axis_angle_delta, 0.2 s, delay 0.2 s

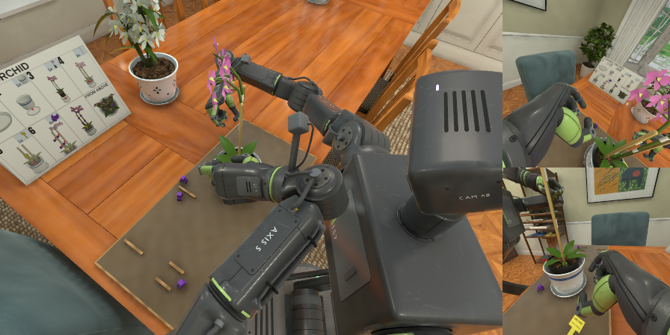R 343 -453 916, -43 60 -68, 60 75 28, 29, tips 16 16 107, 16 77 108, 6 44 74, -10 40 66, -22 39 59. L 335 -145 1124, 27 -78 -57, -94 -33 1, 10, tips 18 -30 106, 18 -65 108, 6 -43 74, -10 -40 66, -22 -38 59. Base. Camera 304 208 1573, -4 -60 -80, -100 -3 7

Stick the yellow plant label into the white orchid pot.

right position: 0.1 -0.8 -2.3; rotation: -0.25 -0.46 0.85 16.7; gripper: 2.9; thumb: -0.1 0.1 0.0; index: 0.0 0.0 0.0; middle: 0.0 0.0 -0.1; ring: 0.0 0.0 0.0; little: 0.0 0.0 0.0
left position: 0.0 0.0 0.0; rotation: -0.68 -0.53 -0.50 0.2; gripper: 0.9; thumb: 0.0 0.1 0.0; index: 0.0 0.0 0.0; middle: 0.0 0.0 0.0; ring: 0.0 0.0 0.0; little: 0.0 0.0 0.0
base: 0.0 0.0 0.0
